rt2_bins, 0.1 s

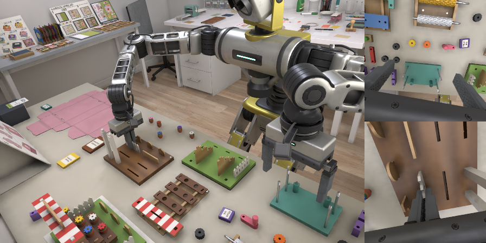R 467 -231 34, 0 0 -100, 99 12 0, 4. L 380 344 197, 0 0 -100, 0 -100 0, 110. Base. Camera 770 544 617, -48 -69 -54, -77 63 -12

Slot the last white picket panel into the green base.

0 128 128 133 128 128 128 255 128 128 128 128 128 128 0 128 128 128
